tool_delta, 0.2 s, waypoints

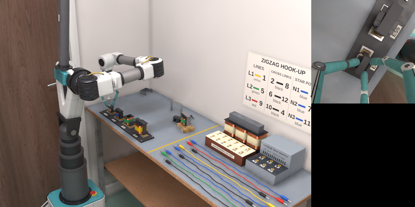R -282 975 2098, 4 100 1, -82 3 -58, 24, tips 0 -15 200, 16 13 201, -15 12 200. Base. Camera 1837, 0 42 91, 100 0 0

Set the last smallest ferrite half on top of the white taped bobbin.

R502498487500500502506t500497500i503501500m496502500
